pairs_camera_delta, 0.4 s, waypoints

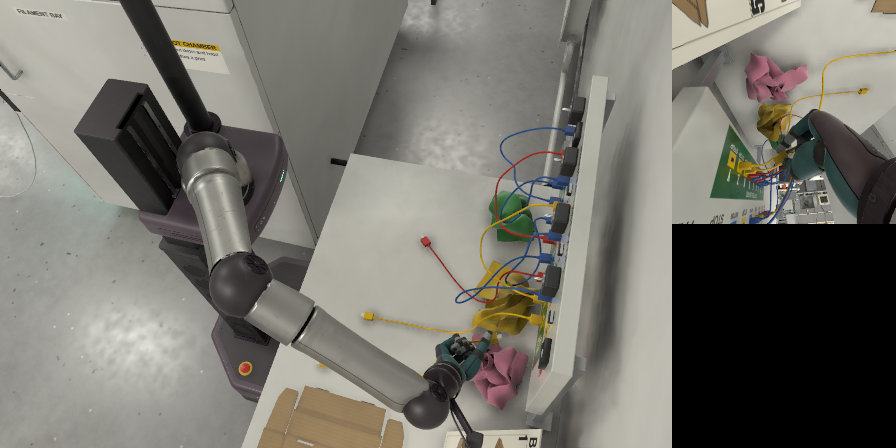R 293 228 1073, 78 -53 33, -18 31 93, 0, tips 1 37 122, 18 50 123, 7 45 63, -10 43 56, -22 41 51. Base. Camera 1276, -14 -50 -85

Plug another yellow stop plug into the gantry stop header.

position x=+42 y=-2 z=-4 rotation rx=+7.1 ry=+6.8 rz=+8.5 thumb thumb_x=+15 thumb_y=+18 thumb_z=-5 index index_x=+2 index_y=-14 index_z=-7 middle middle_x=+0 middle_y=+0 middle_z=+0 ring ring_x=+0 ring_y=+0 ring_z=+0 little little_x=+1 little_y=-1 little_z=+1 | base forward=+0 left=+0 turn_left=+0.0
